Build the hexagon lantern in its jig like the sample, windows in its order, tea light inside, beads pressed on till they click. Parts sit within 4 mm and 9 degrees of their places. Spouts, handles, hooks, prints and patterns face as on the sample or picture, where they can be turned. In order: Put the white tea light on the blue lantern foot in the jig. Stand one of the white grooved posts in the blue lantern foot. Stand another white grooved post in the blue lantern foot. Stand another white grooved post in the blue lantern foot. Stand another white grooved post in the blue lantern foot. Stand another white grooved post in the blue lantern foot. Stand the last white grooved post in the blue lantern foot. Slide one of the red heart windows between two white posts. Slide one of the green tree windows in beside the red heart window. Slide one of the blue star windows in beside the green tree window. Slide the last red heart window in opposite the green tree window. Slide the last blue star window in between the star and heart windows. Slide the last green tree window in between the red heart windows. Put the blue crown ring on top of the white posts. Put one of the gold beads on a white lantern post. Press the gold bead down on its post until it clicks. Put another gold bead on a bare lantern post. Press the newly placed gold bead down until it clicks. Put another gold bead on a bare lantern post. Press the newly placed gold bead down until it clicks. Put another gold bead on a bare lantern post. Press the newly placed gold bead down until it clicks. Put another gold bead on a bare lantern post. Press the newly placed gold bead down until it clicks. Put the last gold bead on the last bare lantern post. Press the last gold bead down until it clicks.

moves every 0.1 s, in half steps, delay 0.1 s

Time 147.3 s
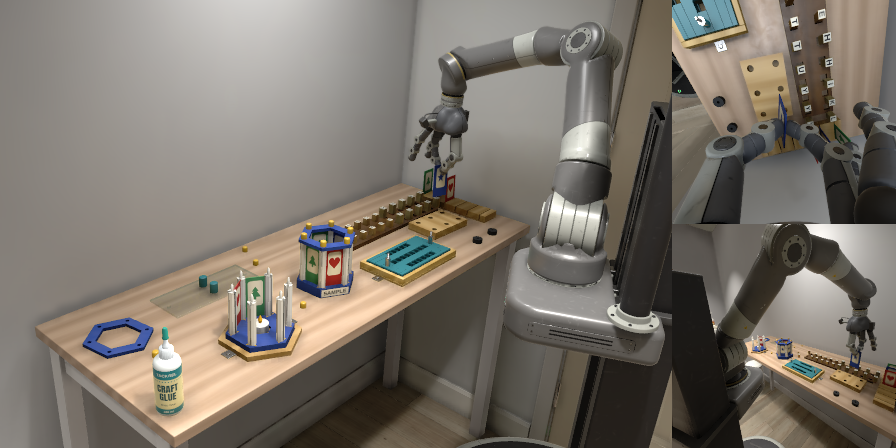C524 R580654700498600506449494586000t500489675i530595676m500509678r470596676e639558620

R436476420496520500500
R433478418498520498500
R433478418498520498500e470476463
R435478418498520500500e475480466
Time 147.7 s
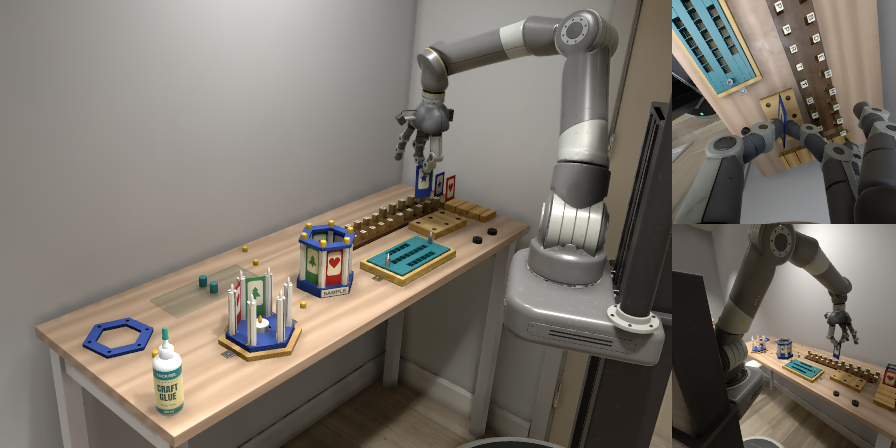C524 R565648682499600505463495593000t500489675i530595676m500509678r470595676e632551611

R438480420498520500500
R435482418498520498500
R435482416498518498500
R435484418498518500500e473490475
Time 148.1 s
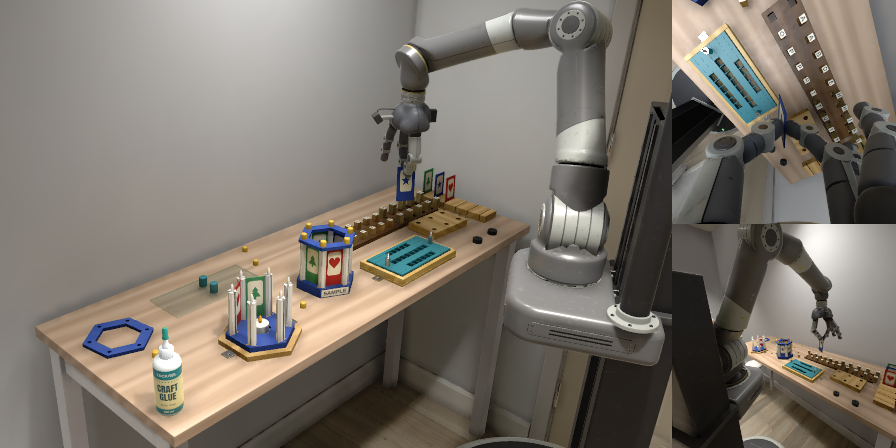C524 R551644664501600505479496598000t500489675i530595676m500509678r470595676e625547603

R435484418500520500500e474494481
R437486416500520498500e472494483
R437486414498520498500e470496485
R437486416498520500500e471500489
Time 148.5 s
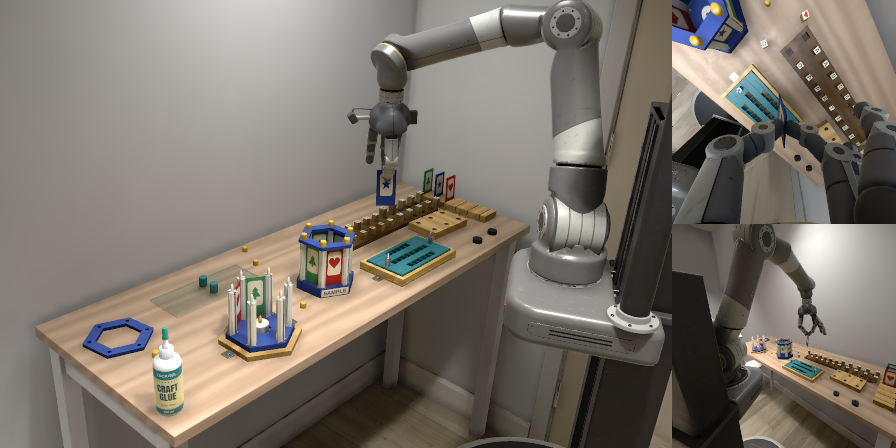C524 R537640645503600505493496600000t500489675i530595676m500509678r470595676e619545597

R437488416500520500500e469502495
R437488416500520500500
R437490416500518500500
R439492414500518498500
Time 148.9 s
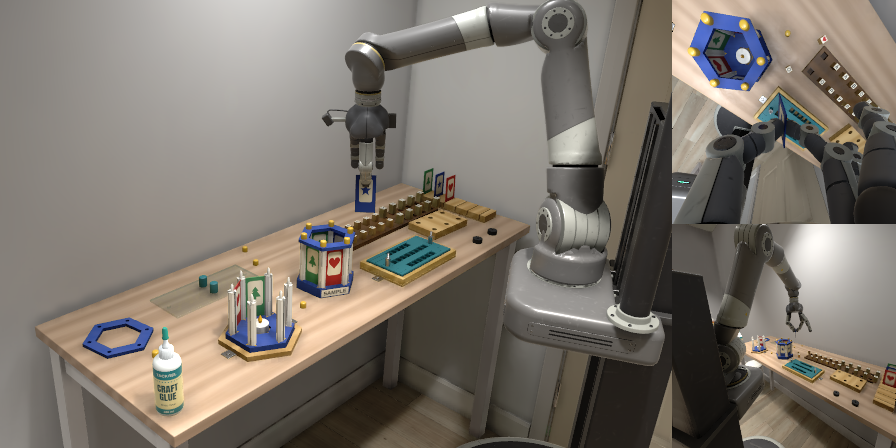C524 R523638626504600504509496599000t500489675i530595676m500509678r470595676e612545595

R439492414500520498500
R439494414498520500500e453514509
R441494413500520500500e451518509
R441496413500520500500e444518502
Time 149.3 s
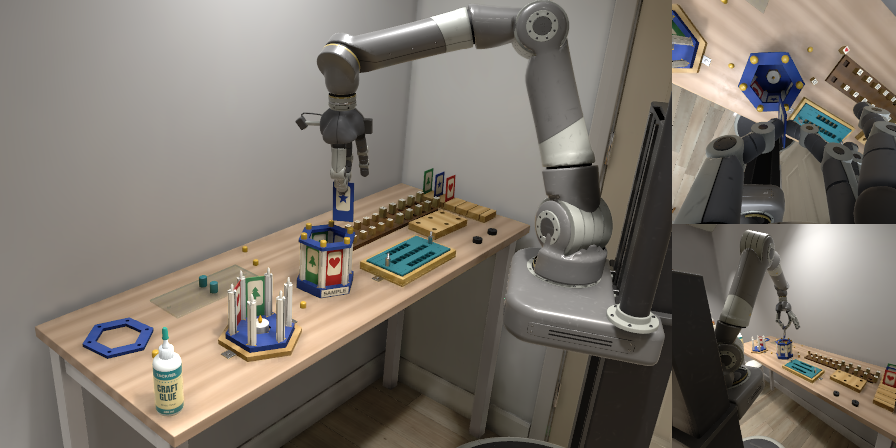C524 R510636607506600503524495597000t500489675i530595676m500509678r470595676e602547596

R441498409500520500500e439520496
R441500409500520500500e435522492
R443502411500522498500e432526487
R443504411500522498500e432528483
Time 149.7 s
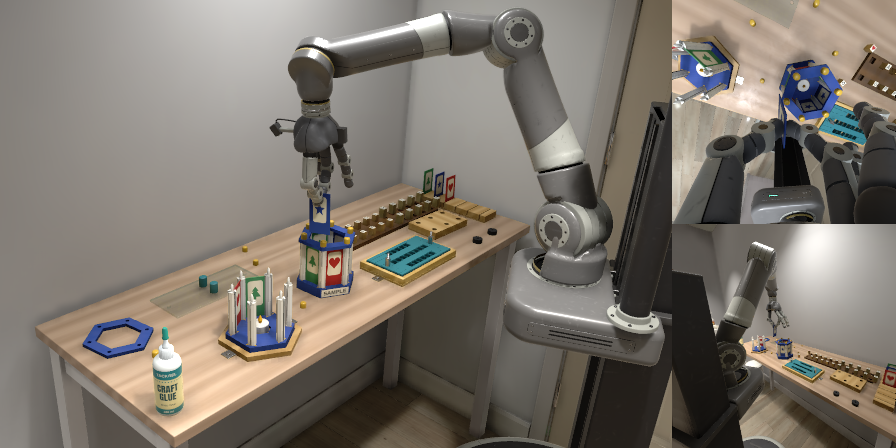C524 R497635587508600503539495592000t500489675i530595676m500509678r470595676e589552595

R445506409502522500500e431530477
R447508411502522500500e433532473
R449512415502524500500e435534468
R459516428500522500500
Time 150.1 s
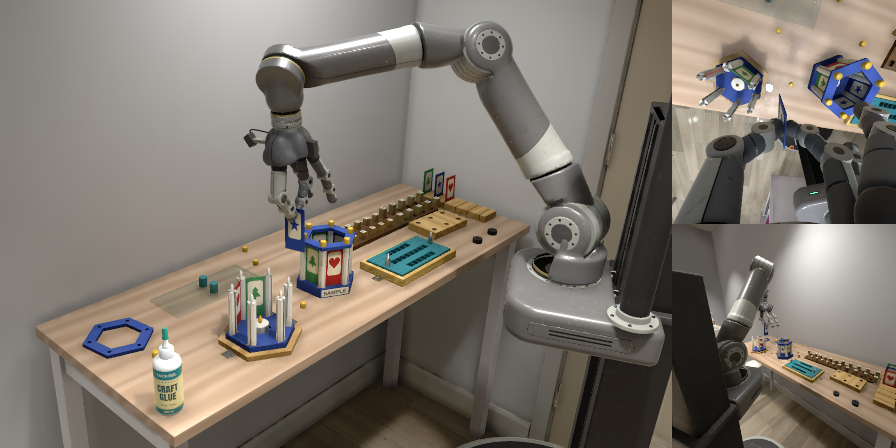C524 R485637567510599502554492584000t500489675i530595676m500509678r470595676e573559590

R473516452500516500500
R488512477500510500500
hold
R500500500
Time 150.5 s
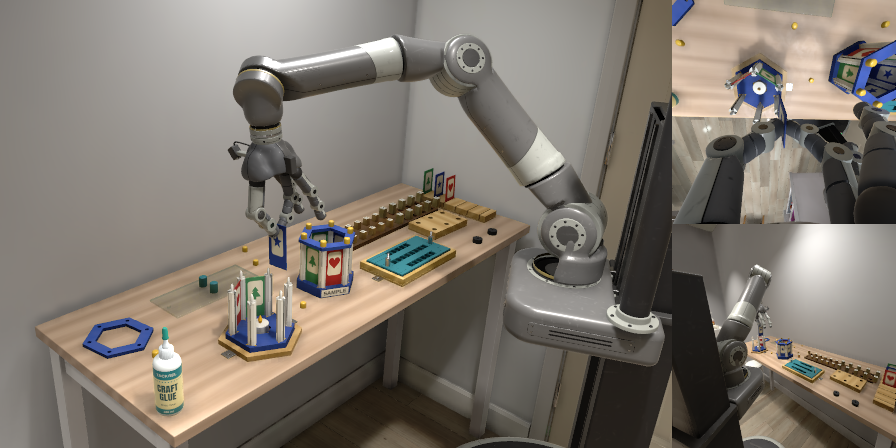C524 R478640556511599502565491576000t500489675i530595676m500509678r470595676e564564585

R500498500500500502500
hold
hold
R500502500502500498500
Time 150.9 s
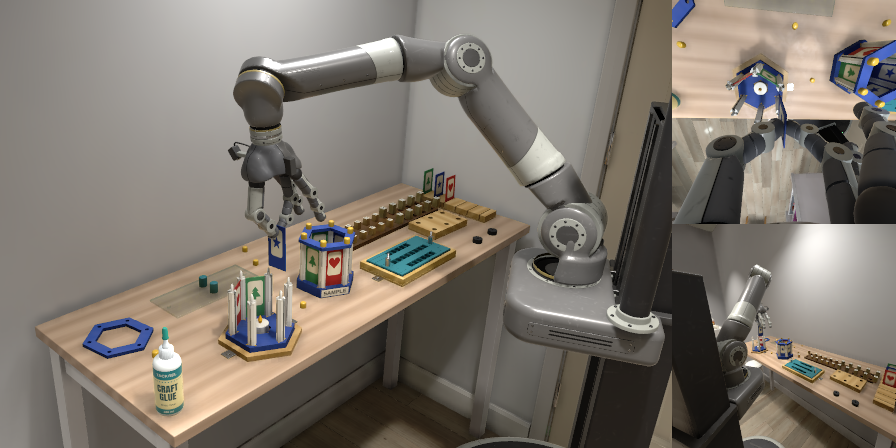C524 R478640556511599502565492575000t500489675i530595676m500509678r470595676e564564585

R500506500505500493500
R498508498
R498510498
R502512502
